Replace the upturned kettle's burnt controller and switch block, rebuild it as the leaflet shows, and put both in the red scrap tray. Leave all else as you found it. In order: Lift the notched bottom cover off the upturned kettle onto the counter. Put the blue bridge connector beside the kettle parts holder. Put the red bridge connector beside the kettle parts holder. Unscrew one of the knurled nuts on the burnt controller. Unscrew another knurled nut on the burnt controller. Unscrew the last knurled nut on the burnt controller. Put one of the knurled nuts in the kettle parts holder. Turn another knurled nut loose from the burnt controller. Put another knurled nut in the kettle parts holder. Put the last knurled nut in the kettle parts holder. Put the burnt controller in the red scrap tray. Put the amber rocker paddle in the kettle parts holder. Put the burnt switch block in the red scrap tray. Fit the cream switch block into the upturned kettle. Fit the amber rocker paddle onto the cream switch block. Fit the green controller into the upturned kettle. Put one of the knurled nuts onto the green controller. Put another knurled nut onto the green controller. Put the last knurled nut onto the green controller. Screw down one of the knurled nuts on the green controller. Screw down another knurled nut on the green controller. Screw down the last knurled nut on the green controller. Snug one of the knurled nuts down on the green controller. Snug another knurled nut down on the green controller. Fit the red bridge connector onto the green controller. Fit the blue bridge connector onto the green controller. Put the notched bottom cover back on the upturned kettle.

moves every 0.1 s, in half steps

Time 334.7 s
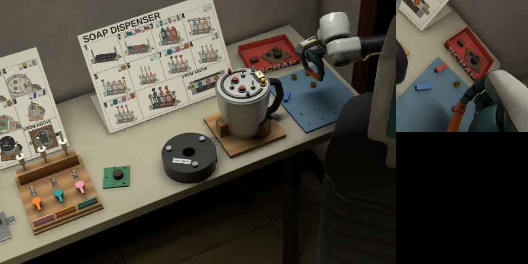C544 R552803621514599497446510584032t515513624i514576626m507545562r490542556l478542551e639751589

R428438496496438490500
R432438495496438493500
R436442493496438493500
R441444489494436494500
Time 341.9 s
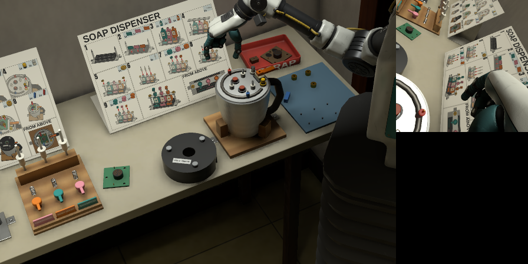C544 R486787621493600497400493496042t515508624i515586626m506543574r490541566l478539559e578765586

R404572492499530493500
R414572479500528492500
R425568471503524491500
R436562468504520493500
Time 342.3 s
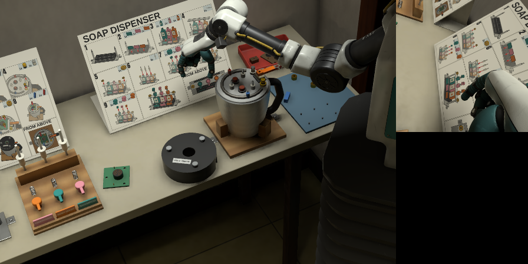C544 R468801618498600496401499515042t515508624i515586626m506543574r490541566l478539559e557764573

R448556468504516496500
R456548471506512497500
R466542472504510499500
R473534476504506499500
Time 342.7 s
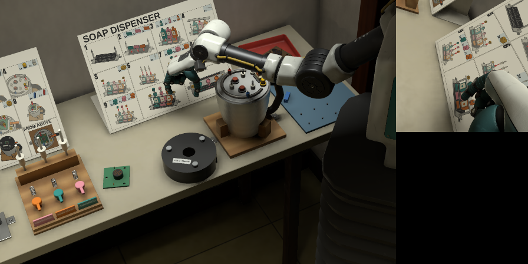C544 R459811613501600498403501523042t515508624i515586626m506543574r490541566l478539559e548761565

R482528482503504500500
R489518489503502500500
R496508493
R500498497
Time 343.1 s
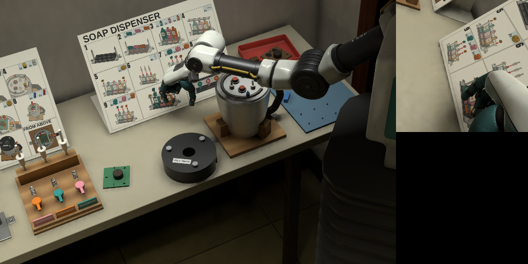C544 R455817611501600499403501526042t515508624i515586626m506543574r490541566l478539559e545759563

hold
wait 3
R503496497
hold
hold
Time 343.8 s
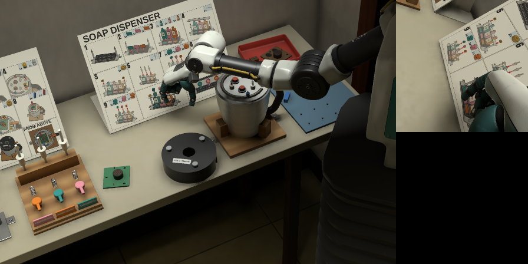C544 R456817610501600499403501526042t515508624i515586626m506543574r490541566l478539559e545759563

hold
B501501504
B503502516
B506504533
B509506548
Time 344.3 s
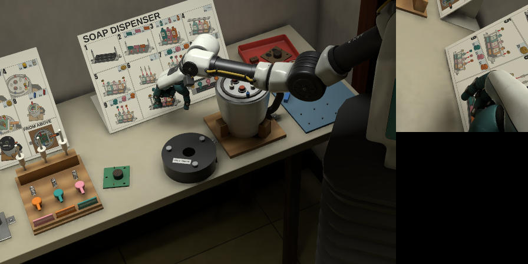C544 R449816604501600499402501521042t515508624i515586626m506543574r490541566l478539559e541759561

B511508559
B511510566
B511510566
B511508561
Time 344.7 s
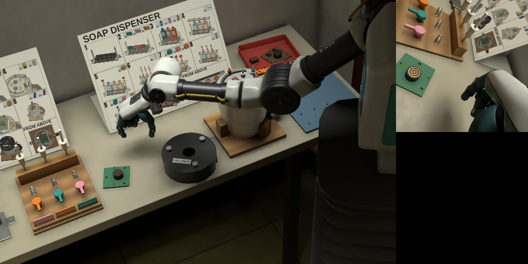C544 R425817574502600500400502502042t515508624i515586626m506543574r490541566l478539559e523759549

B509507551
B506505537
B503502519
hold
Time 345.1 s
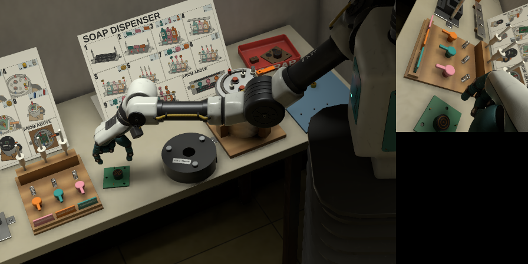C544 R414817555501600500400501491042t515508624i515586626m506543574r490541566l478539559e515760541

hold
hold
hold
hold
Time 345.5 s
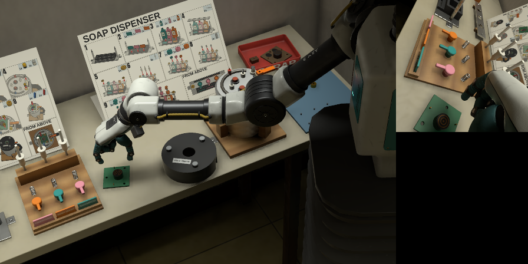C544 R414817555501600500400501491042t515508624i515586626m506543574r490541566l478539559e514760542

hold
hold
hold
hold
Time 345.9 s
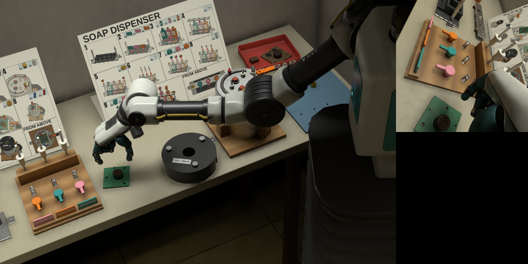C544 R414817555501600500400501491042t515508624i515586626m506543574r490541566l478539559e514759541

R501506499
R503516497
R503512497
hold
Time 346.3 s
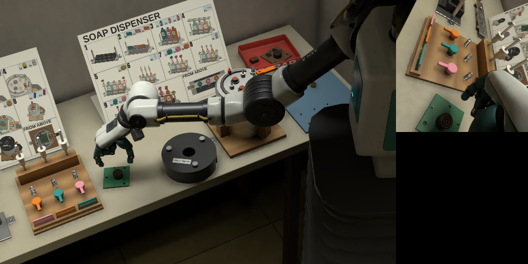C544 R414819555501600500400501491042t515508624i515586626m506543574r490541566l478539559e514759541

hold
R501496499
Rt500498501i501503501m500500504
Rt500492501i503509501m499505522
Rt500485500i506514500m499527543
Rt500483498i506515498m500552545
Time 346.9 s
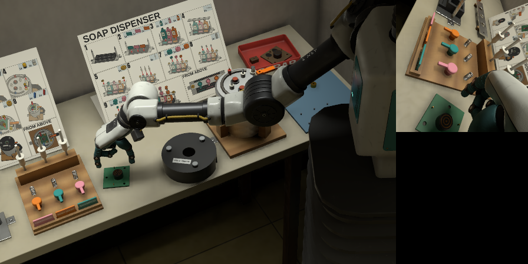C544 R414819555501600500400501491056t515500625i518595626m505548598r490541566l478539559e514759541

Ri502511498m501556528
Ri503506499m501539508
Rm501518500
Rt500499500
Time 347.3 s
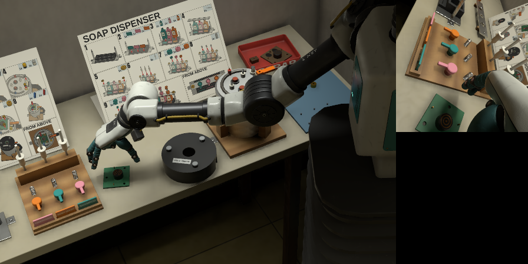C544 R414819555501600500400501491096t515489623i523605624m506604626r490541566l478539559e514759541

Rt500499500
hold
hold
R503508497501502501500t500505501i500492501m500494499
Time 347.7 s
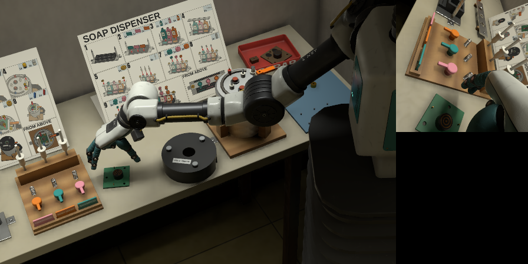C544 R414819555501600500400501491096t515488623i523605624m506606626r490541566l478539559e514759541

R503520497t500512501i500484501m500488499
R503526497t500512501i500485501m500489500
R500522497t500513500i500488500m500487500
R501512499t500512500i500488500m500487500
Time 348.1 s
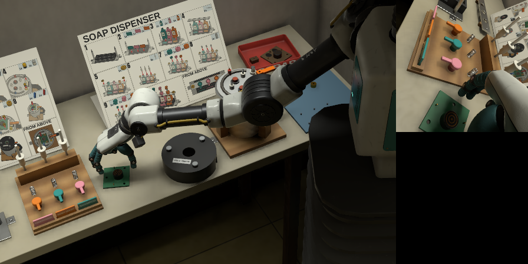C544 R414825555501600500400501492071t515503624i523587625m506591625r490541566l478539559e513758541

Rt500513500i500488500m500488500
Rt500513500i500488500m500488500
R503496497t500511500i500489500m500488500
Rt500510500i500495500m500488500
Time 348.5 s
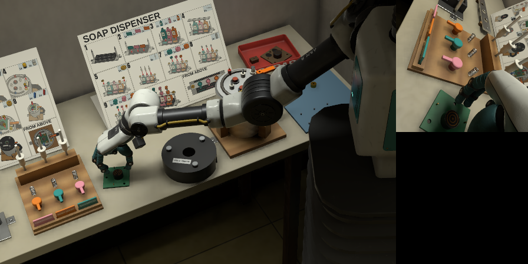C544 R414825555501600500400501492041t515518624i523572625m506575625r490541566l478539559e513758541

Rt500508500i500496500m500495500
Rt500502500m500496500
Ri500499500m500499500
Rt500503499i500497499m500496499r500500499
Rt500503500i500498500m500499500r500499500
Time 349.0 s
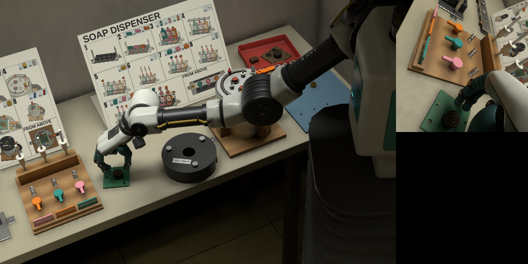C544 R414825555501600500400501492031t515523624i523569625m506569625r490541566l478539559e513758541

Rt501509498i500495499m500497499r500500498l501501499
Rt500499500i500501500m500501500r500500501l501500500
Rt500498500
Rm500502501r500500501l500500501
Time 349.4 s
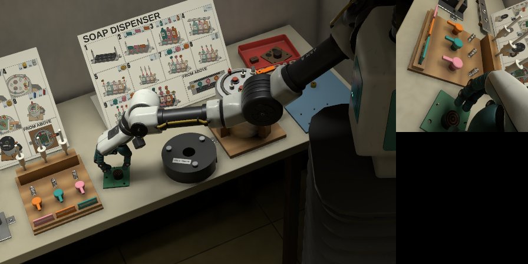C544 R414825555501600500400501492030t515524624i523569625m506570625r490540566l479539559e513758541

hold
Rt500500501
R503504497
R503516497500502500500
R501524496
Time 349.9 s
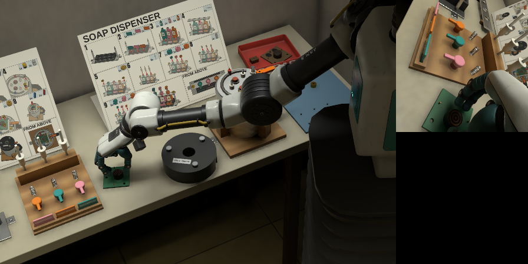C544 R414827555501600500400501492031t515524625i523569625m506570625r490540566l479539560e512758541

R501520496
R503514497
R504508499
R501502499t500506500i500497501m500495500
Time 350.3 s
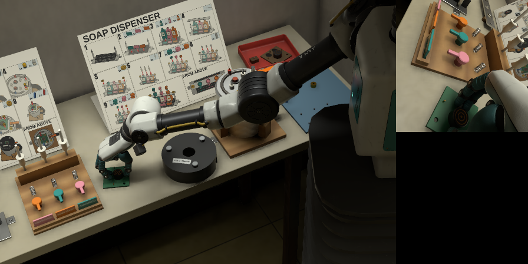C544 R414831555501600500400501493031t515524625i523569625m506570625r490540566l479539560e511756541

hold
Ri500496500m500495500
Rt500507498i500496499m500498499
Rt502520493i499491497m500492496r500500497l500500498
Rt503530488i499487495m499487494
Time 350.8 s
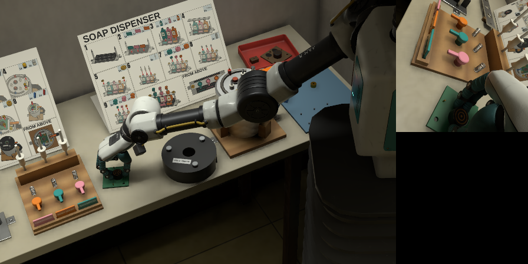C544 R414831555501600500400501493022t515529624i523565625m506566625r490540566l479539559e510755541

R504498499t503530488i498486495m499485494r500500497l501500497
R504496499t503531487i498485495m499484493r500500497
R504490499t503532487i498484495m500483493r500500497l501501498
R503484497t503531487i498485495m500484493r500500497l501500498
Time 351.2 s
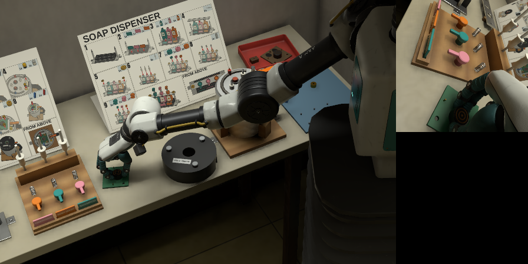C544 R414831555501600500400501493019t515531624i524564625m506565625r490540562l479540556e511756541

R501480499t503529488m500485494r500500497l500500498
R501480499t502526490i497488496m500486495l500500498
R501482499t502523492i498489497m500488496r500501497l500500498
Rt502521493i498490497m500489496l500501498
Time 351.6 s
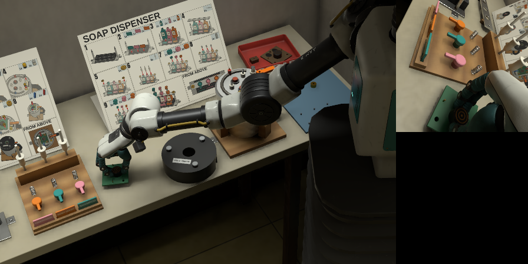C544 R414828555501600500400501493020t515530624i524564625m507566625r490540559l479540553e512757541

Rt502519494i499491498r500501498l500501498
Rt501517494i498492497m499490496
Rt501516495m499491496r500501499l500501499
R503492500t501515496i499493498
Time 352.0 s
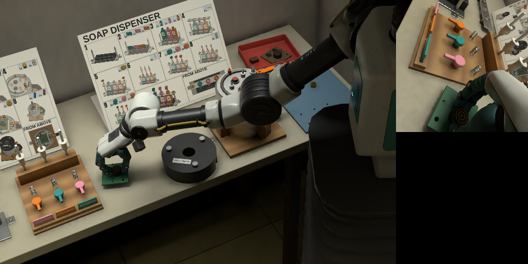C544 R414827555501600500400501493020t515530624i523564625m506566625r490541557l478541552e512757541

R506480508499502501500t502520494i499491497m500489496r499501499
R509464520497504500500t502525491i499488497m500487495r499501499
R513452535497504500500
R514444545497504500500t502525491
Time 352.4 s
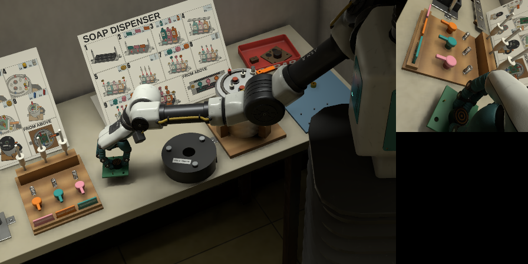C544 R415822559501600499400501495020t515530624i524564625m506565625r490542556l478542551e515760543

R516444549497504503500t502524491
R516444547497504503500t502522493i498490497m500488496
R516452541497504503500t502520494i498491497m500489496
R514458534t502518494m500490496
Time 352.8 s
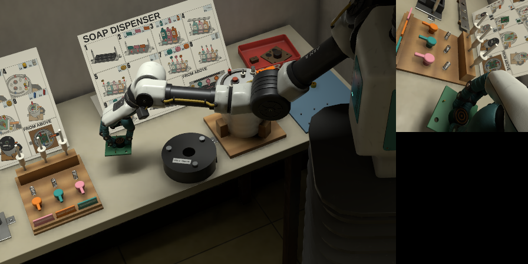C544 R418812568499600497400498498020t515530624i524564625m506565625r490542556l478542551e519762550

R513470527500502503500t502517495i498493498m500492497
R510480518t501515496
R507490510t501514496i499494498
hold
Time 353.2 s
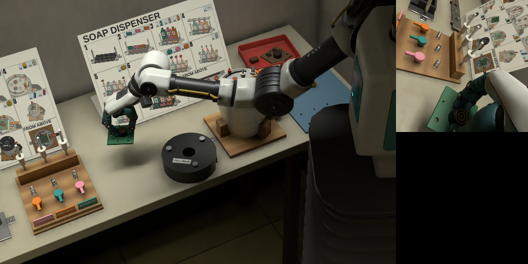C544 R419808573497600497400497499021t515529624i524564625m507565625r490542556l478542551e521763554

hold
B499500499
Rt501516495i498493498 B490501489
Rt502517495m499491497 B475503472
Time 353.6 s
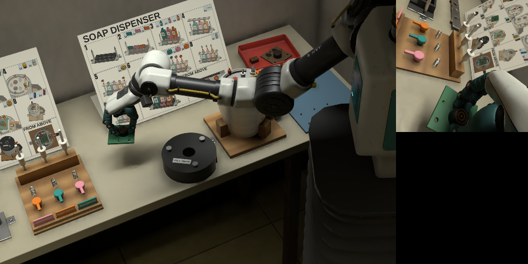C544 R421808575498600497400498500021t515529624i524564625m507565625r490542556l478542551e523763554

B462505456
Rt502518495i499492498 B456505450
B460505455
Rm500491496 B473503469
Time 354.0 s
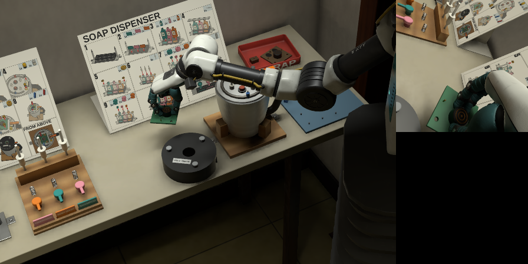C544 R453806591496600497401496513020t515530624i524564625m506565625r490542556l478542551e550764557

Rt501516495
Rt501515496i499493498m500492497
Rt501514496
hold
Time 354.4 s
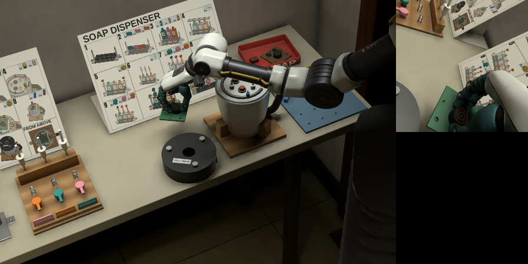C544 R454809594497600497401498515020t515529625i524564625m506565625r490542556l478542551e552762557

hold
Rt501513496m500493497
Ri499494498
hold
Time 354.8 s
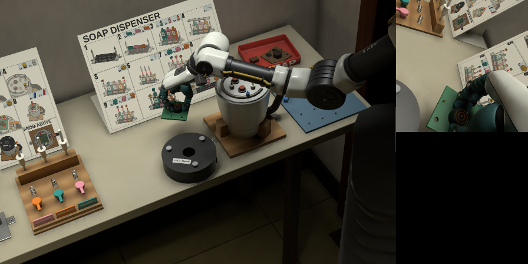C544 R457807594497600497401497515021t515529624i524564625m506565625r490542556l478542551e553763558

Rt501515496i499493498m500492497r500501500
Rt501519494i498491497m500491496
Rt502521493m500490496
R506488497
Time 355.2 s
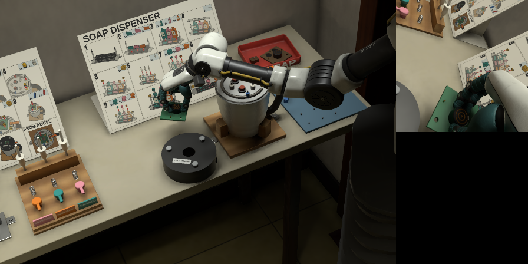C544 R455808594497600497401497515020t515529624i523564625m506565625r490543556l478542551e553763558

R511470500499496501500t502522493i499490497m500489496
R518450504497492503500
R528432508496488504500
R540420508496484504500i498490497
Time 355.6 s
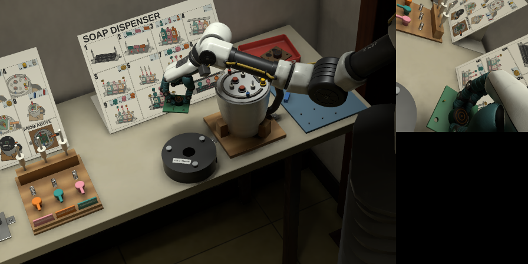C544 R459800595495600495401496511020t515530624i524564625m506565625r490543556l478542551e556764561

R552404510496478507500t502520493i498491497m500490496
R567398507500472508500
R581400507503466508500t502519494
R591414502506462506500
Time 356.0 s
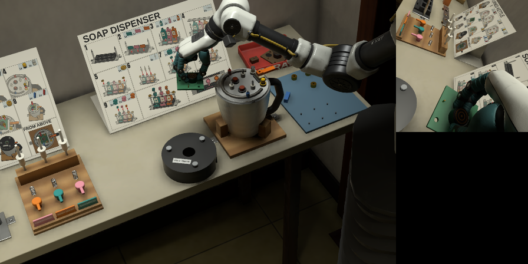C544 R471781597491599494401490493020t515529624i524564625m507565625r490543556l478542551e569763575

R598442501506462500500
R599472497508464494500
R592498495507468490500
R579512494506474489500
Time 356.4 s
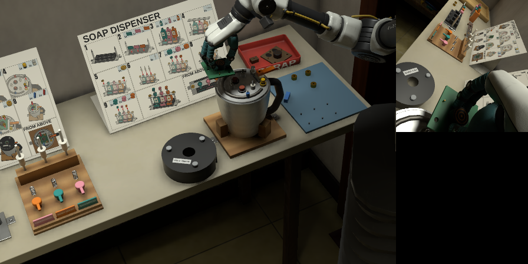C544 R490774597494600498405493468020t515529624i524564625m507565625r490543556l478542551e588756592

R565520497503480489500
R551522497503486491500
R534522497501490493500
R520520497
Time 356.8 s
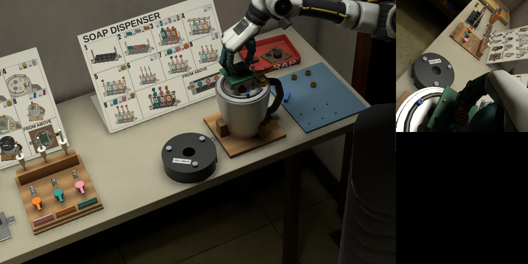C544 R501779597500600501409500458020t515529624i524564625m507565625r490543556l478542551e599749599

R508512500
hold
R500498497
hold
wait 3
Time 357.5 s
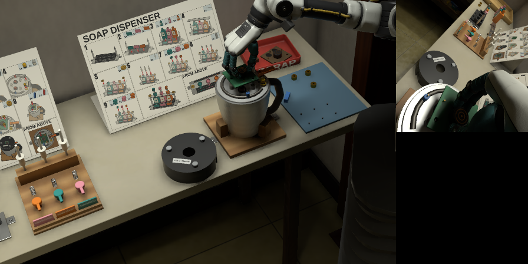C544 R503781597501600500410501457020t515529624i524564625m507565625r490543556l478542551e600749599

hold
R497498497
hold
hold
hold
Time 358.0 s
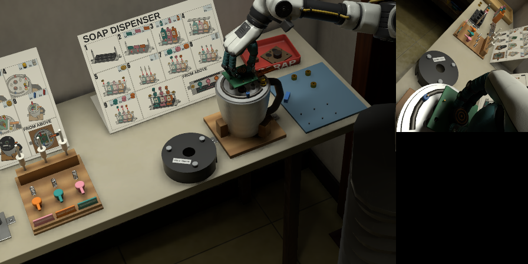C544 R502781597501600500410501457020t515529624i524564625m507565625r490543556l478542551e600750599

R503496497500506500500
R503498497500510500500
R503500497500508500500
R503502497
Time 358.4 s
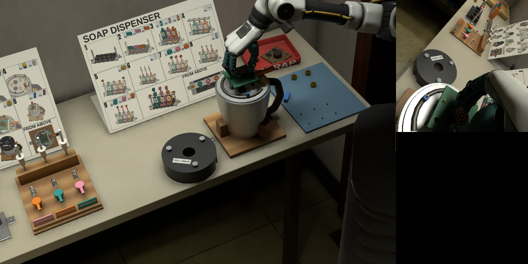C544 R503781597501600500408501461020t515529624i524564625m507565625r490543556l478542551e601749599

R500504497
R500504497
R500504497
hold
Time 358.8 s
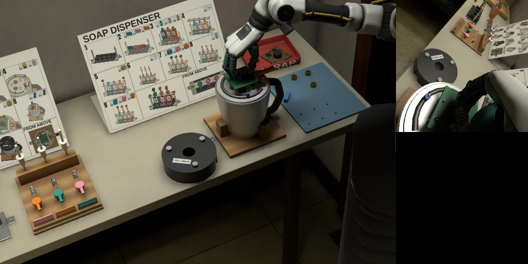C544 R503782597501600500408500461020t515529624i524564625m507565625r490543556l478542551e602750598

hold
hold
R500502497
R500506497
R500508497
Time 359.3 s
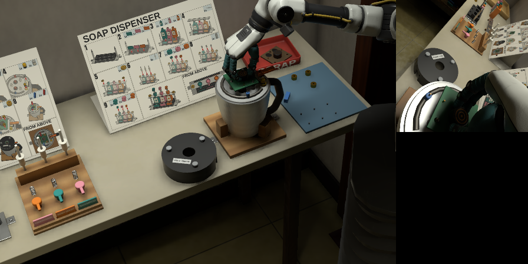C544 R503784597501600500408500461020t515529624i524564625m507565625r490543556l478542551e602751598

R500508497
R500508497
R500506497t502515496i498493498m500492497
Rt501505499i499498499m500497499
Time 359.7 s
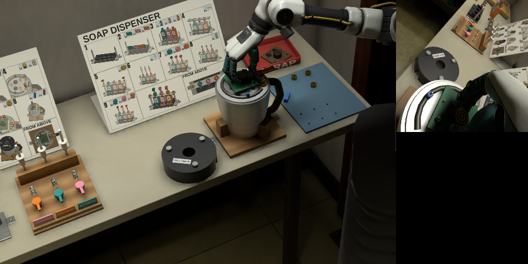C544 R503785597500600500408501461020t515529624i523564625m507565625r490543556l478542551e601752597

Rt500499500i500501500m500501500
Rt500497500i500503500m500503500
Rt500496500i500504500m500504500
Ri500503500
Rt500497500i500501500
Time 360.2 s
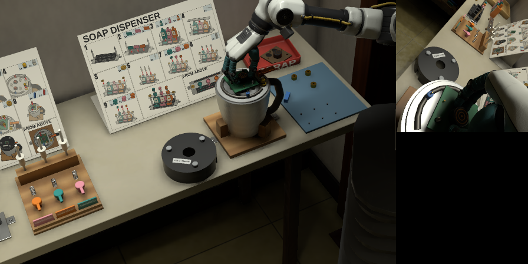C544 R503785597501600500408501461026t515527624i524567625m507569625r490543556l478542551e601752597

Rt500497500
Rt500497500m500501500
Rt500497500
Rt500497501
Rm500501500
Ri501500500
hold
R500490500501502499500t501497500
R501470504501504499500
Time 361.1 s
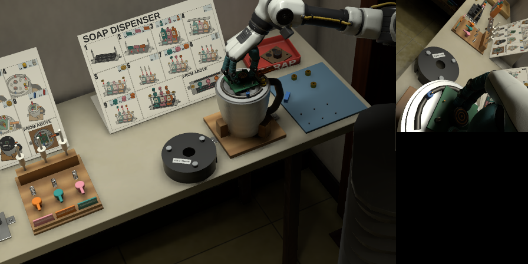C544 R503785597501600500408501462031t515524624i524568625m507571625r490543556l478542551e601752597

R504454521501514499500m500499500r500499502l500499501
R510454547504532496500t500501500i499501500r500498503
R517468571504548493500t499505500i499498500m500496500r500497510l501498508
R523486585506560491500t500509499i499497500m500498500r500498508
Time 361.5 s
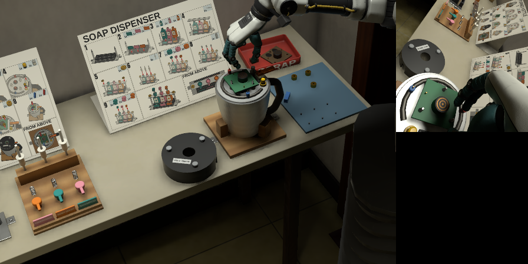C544 R505777606504600502402504481030t516523624i524568625m507569625r490541560l478540553e605742604

R530508589504566493500t499504500i500498500m500497500
R539530586504568493500t501511497i499496499m499495498r500500501l500500501
R549550579503566494500t500499500i500501500m500501500r500500501l500500501
R558566575503566497500t501509498i500496499m500496499r500500499l500500499
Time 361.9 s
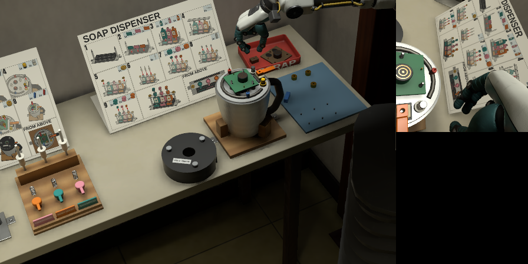C544 R513783624510600501404509527017t516533623i523564624m506565624r490540566l479539559e612733608

R565576570503564500500t499494502i501502501m500501502r500500501l500500501
R572580566503560500500m500500501
R577578559503554503500m500502501r500500501
R581578555504550504500
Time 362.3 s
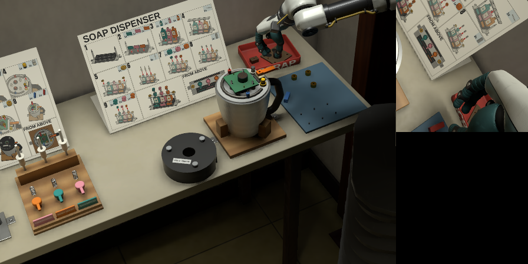C544 R527799638509600498424508564023t515528625i524566625m506566625r490540566l478539560e619730607

R581572549504544504500
R579568542503538506500
R572558535503532506500
R565550528503528506500
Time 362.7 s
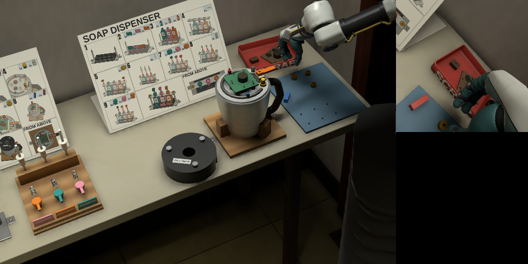C544 R543814647505600498444504583024t515527625i524566625m506566625r490540566l478539560e626732604

R557542522503522506500
R548536517501518504500
R538532513501514501500
R523526508501510501500
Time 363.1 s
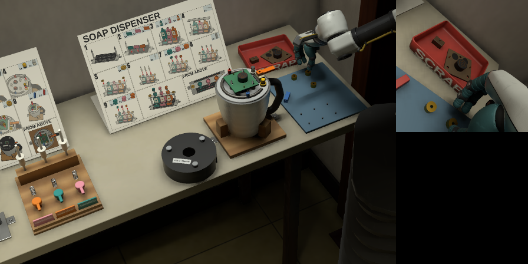C544 R553822652501600498456502590024t515527625i524566625m506566625r490540566l478539560e630736601

R513518504
hold
hold
hold
hold
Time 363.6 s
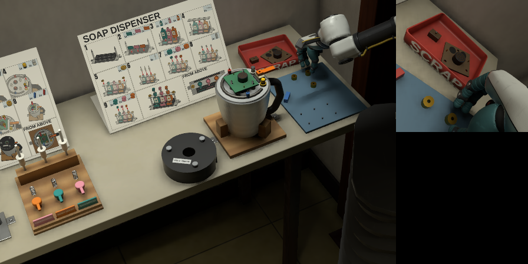C544 R555825653501600499458501591024t515527625i524566625m506566625r490540566l478539560e630739599

hold
R499496499
hold
R499496499
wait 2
R499508499501500501500
R499518499
R497522497
